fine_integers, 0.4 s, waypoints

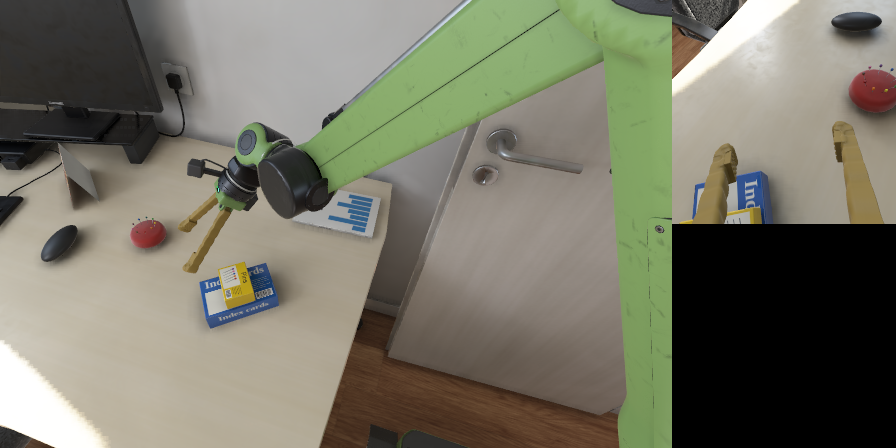R 304 716 848, -42 53 -74, 78 62 0, 96. Camera -33 339 1373, 68 16 -72, 29 -96 5
30419,71598,84826,-10577,-22000,-4115,9600

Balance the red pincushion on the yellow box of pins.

35130,87486,83098,-10825,-20905,-4810,9600
